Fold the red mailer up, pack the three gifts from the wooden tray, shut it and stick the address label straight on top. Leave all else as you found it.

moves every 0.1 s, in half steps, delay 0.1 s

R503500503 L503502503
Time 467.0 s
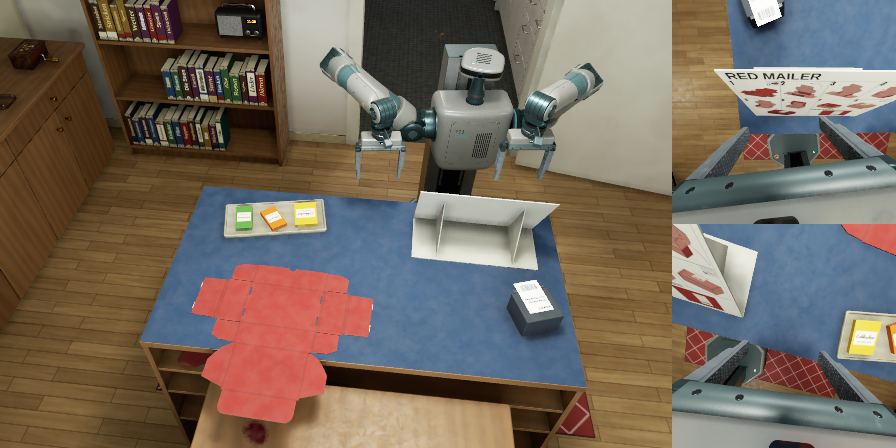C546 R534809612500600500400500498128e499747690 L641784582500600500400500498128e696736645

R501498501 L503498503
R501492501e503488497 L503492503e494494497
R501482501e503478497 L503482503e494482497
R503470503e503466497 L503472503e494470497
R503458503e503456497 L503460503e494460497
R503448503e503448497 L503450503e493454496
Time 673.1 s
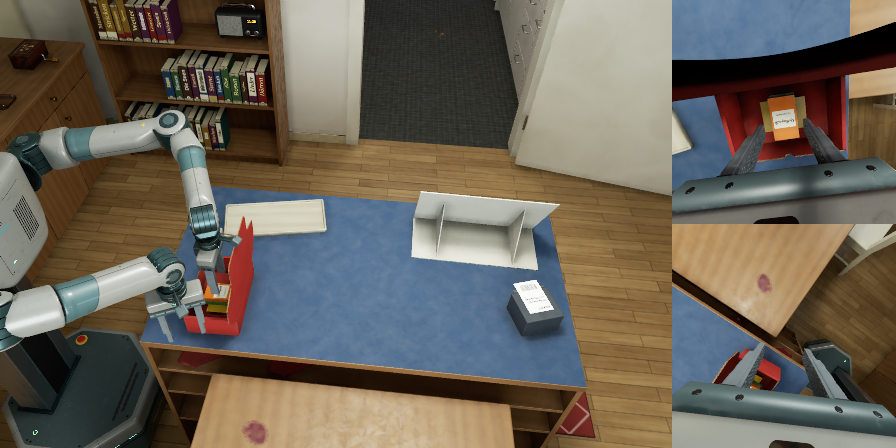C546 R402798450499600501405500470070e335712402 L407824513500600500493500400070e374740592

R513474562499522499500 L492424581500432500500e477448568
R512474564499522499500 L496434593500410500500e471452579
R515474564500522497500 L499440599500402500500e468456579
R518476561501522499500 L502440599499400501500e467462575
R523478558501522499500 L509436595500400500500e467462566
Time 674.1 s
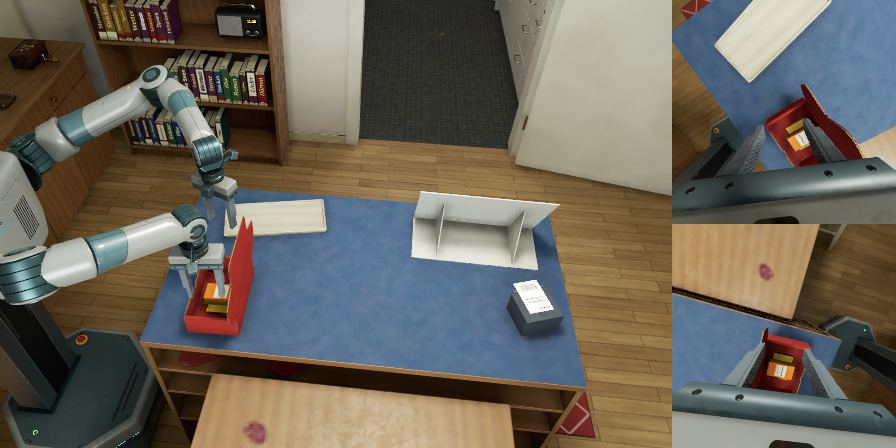C546 R414790473500600500400500503070e345709425 L414793546501600499594499466070e363721614

R559522504499510499485 L598506500500456500485
R541548499 L569546497
R520572497499500499472 L537576498501494499481e523542469
R503576500 L510580499
R497564500501500499480 L499566499500502497480
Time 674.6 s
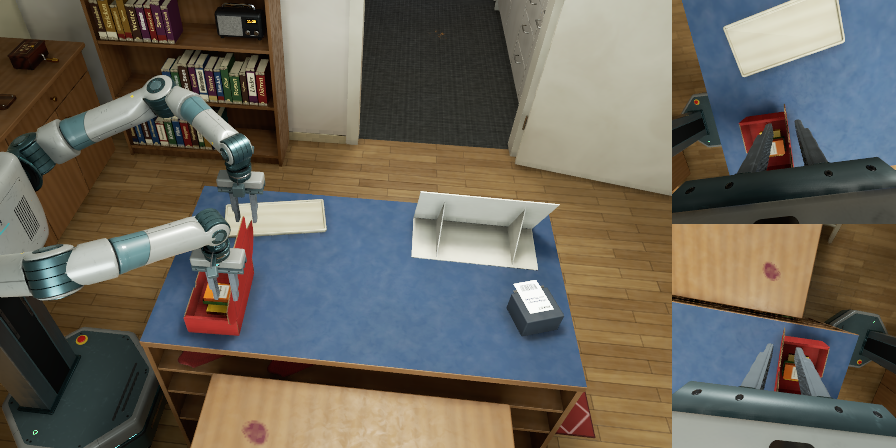C546 R424800474500600500400500508036e351718430 L430800546500600500600500492036e368727606

R496536499 L496538499500502497500
R496518499501500499484e506512503 L497518500500502497484
hold
L497502500500500500500
hold
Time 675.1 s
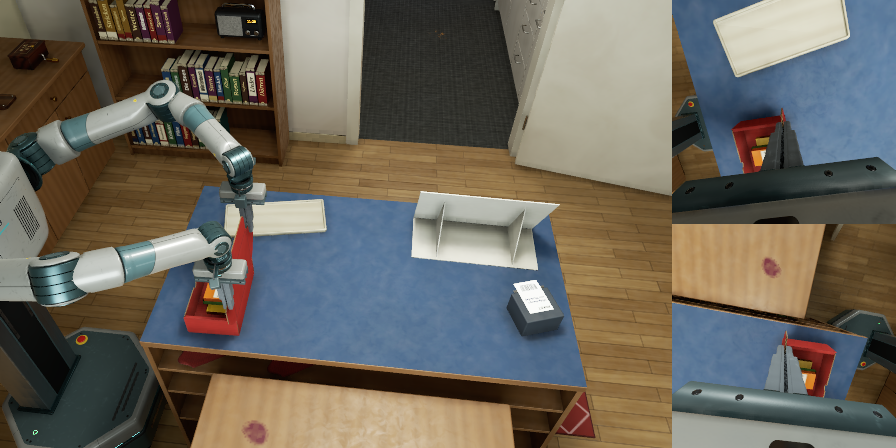C546 R424806474501600500400501508002e352720430 L430806546501600500600499491002e368729606

hold
R486500503501538499500 L484502498499462499500
R472502505500578497500 L472502497499422496500
R464502512501612499500e489466511 L463502491499390499500
R467500518503622503500e493466527 L465502484499376501500
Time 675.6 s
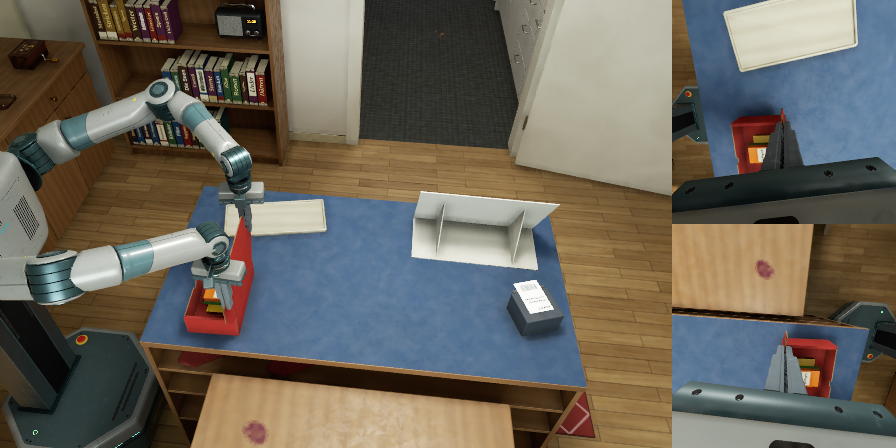C546 R421806475502600500406502534002e350715429 L427806546503600500598498518002e367727608

R471500525503628503500 L469502477499372504500
R476502529503628500500 L471502473499370501500e497470477
R477502534503626497500e498486521 L472502469497372497500e497468475
R480502534504620496500e501502507 L476504467497378494500e497468475
R481504532504606490500e503510489 L478504469494392491500e493470482
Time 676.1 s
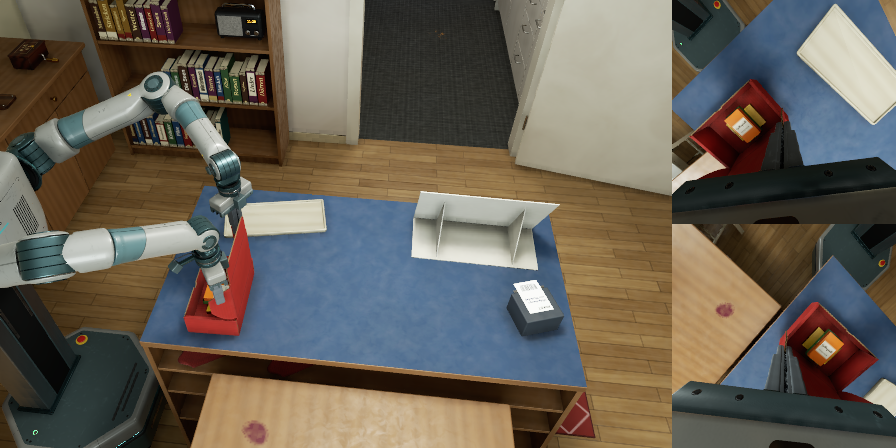C546 R416807480504600500472501596002e348708434 L421807541503600500544499590002e365720605

R481508527506590483500e500508480 L478508474493408484500
R476512521505566473500e490496470 L473512484492434474500
R470516512503540466500e483486469 L468516493492458466500
R465520507500518460500e482486464 L463522500493482462500e481486535
R463524502498504458500e486496463 L463524505496496459500e488504539
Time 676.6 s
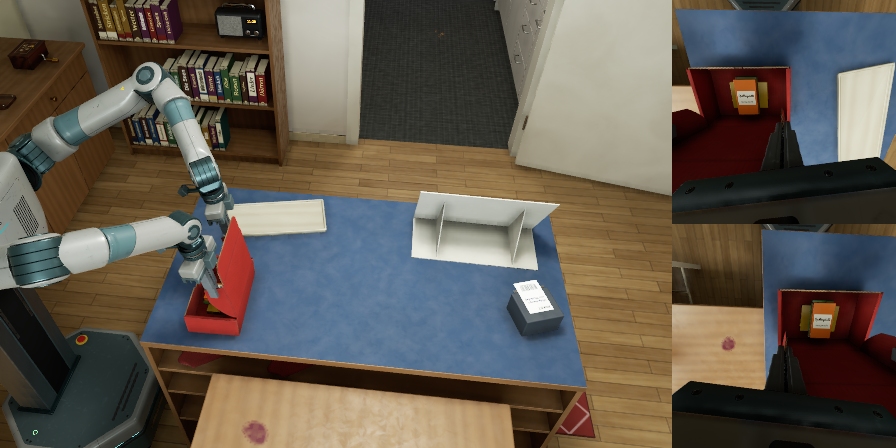C546 R411809485521598498525497597002e345705429 L416809537520598498492503600002e361712608

R462528498495494458500e495514460 L463528508499504456500e497530545
R463530497492488457500e506538458 L465530509502510456500e504538535
R465532495491486459500e515556461 L466530508503512458500e510542524
R469532494489486460500e522566468 L469530508505512459500e514554517
R473530495491488465500 L473530507506512463500e520568514
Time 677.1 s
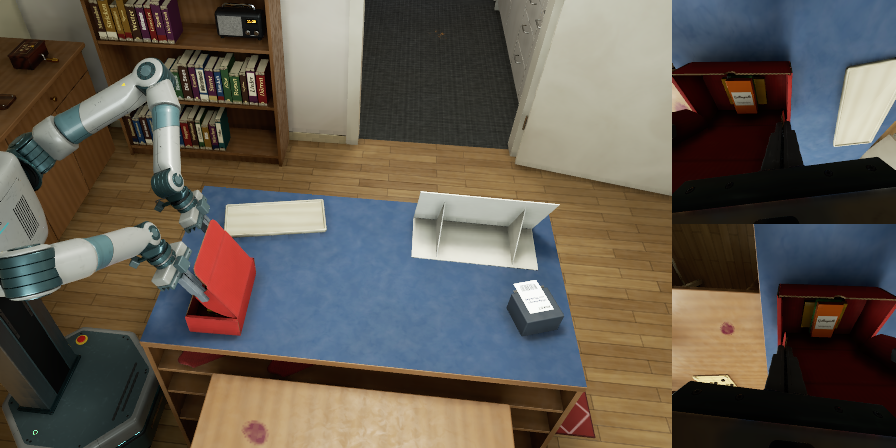C546 R404815486552585495517495598002e345711422 L409815538552586495500506600002e361718616

R479528496492490469510 L479526507506510466500
R484520498495494477500 L484518504503506477500
hold
L494500497500500497500
R496494499500500500504
